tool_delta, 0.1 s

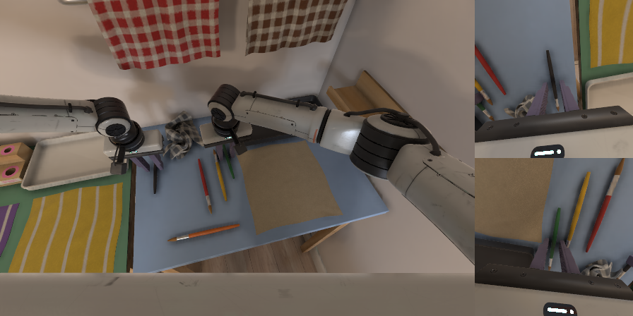R -36 560 392, -4 98 17, -96 0 -27, 27. L -259 552 343, -4 98 17, -98 -1 -18, 30. Base. Head 0 56. Camera 574, 0 83 56, 100 0 0

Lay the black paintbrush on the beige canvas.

R500499499500500500499 L501500504500500499500 B500500500
